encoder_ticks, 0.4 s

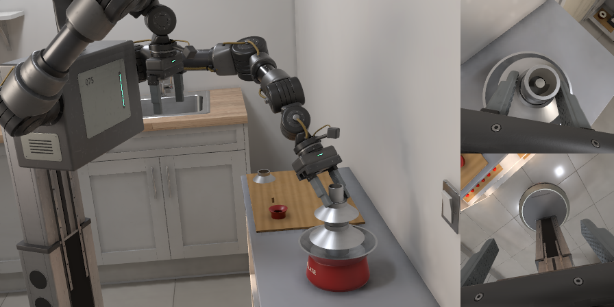R joints 131 2 -83 119 -74 39 -144, 316 4 431, 0 0 -100, 0 -100 0, 110. L joints 94 5 -110 65 -39 -9 -60, 742 -9 213, 55 -33 -77, -52 -85 0, 49. Torso joints 875. Base. Camera 1036 -1312 791, -37 87 -32, 93 37 -7
3534,2071,1107,3406,1206,2489,406,110,3114,2108,794,2788,1604,1949,1367,49,875,0,0,2048

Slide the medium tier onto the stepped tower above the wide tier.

3534,2072,1108,3407,1206,2489,407,110,3096,2105,788,2781,1620,1940,1359,39,875,0,0,2048
